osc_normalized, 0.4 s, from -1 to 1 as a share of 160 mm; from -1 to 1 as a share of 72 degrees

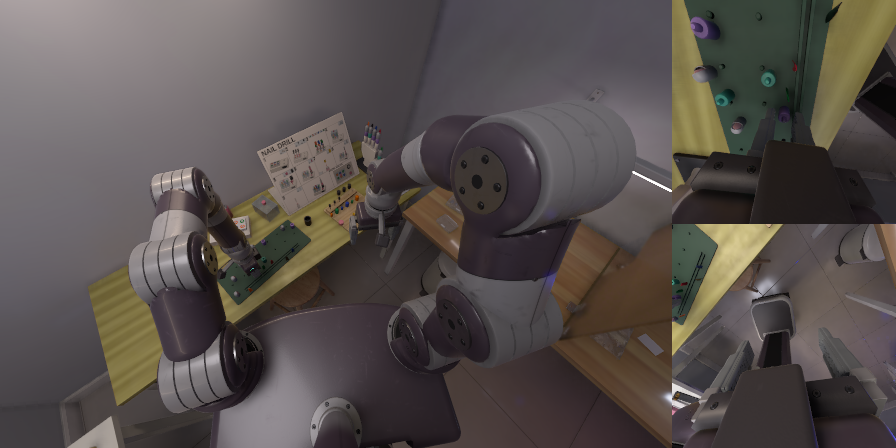R 317 -150 1115, 0 0 -100, 0 -100 0, 94. L 393 242 820, 0 0 -100, -86 -50 0, 26. Base. Camera 11 -9 1673, 53 -8 -84, -14 -99 0

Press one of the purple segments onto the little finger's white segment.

[0.000, 0.000, 0.000, 0.000, 0.000, 0.000, -1.00, -0.001, 0.002, -0.055, 0.000, 0.000, 0.000, 0.44, 0.000, 0.000, 0.000]
